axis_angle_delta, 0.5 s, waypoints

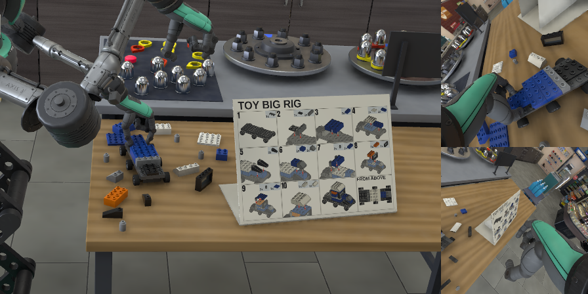R 500 -131 417, 0 0 -100, 96 29 0, 36, tips 15 12 112, 15 82 114, 6 43 74, -10 40 66, -21 39 59. L 413 200 51, 1 -1 -100, -98 -21 -1, 17, tips 15 -25 124, 15 -69 125, 7 -45 62, -10 -43 56, -22 -42 51. Base. Camera 344 -1588 969, 14 88 -46, 99 -12 8

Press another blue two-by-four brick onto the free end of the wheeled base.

right position: 0.0 0.0 0.0; gripper: 3.7; thumb: 0.0 0.0 0.0; index: 0.0 0.1 0.0; middle: 0.0 0.0 0.0; ring: 0.0 0.0 0.0; little: 0.0 0.0 0.0
left position: 0.0 0.0 -0.1; rotation: 0.52 0.78 -0.34 0.1; gripper: 2.8; thumb: 0.0 0.6 0.0; index: 0.0 -0.7 0.0; middle: 0.0 0.1 0.8; ring: 0.0 0.2 0.5; little: 0.1 0.2 0.4
base: 0.0 0.0 0.0
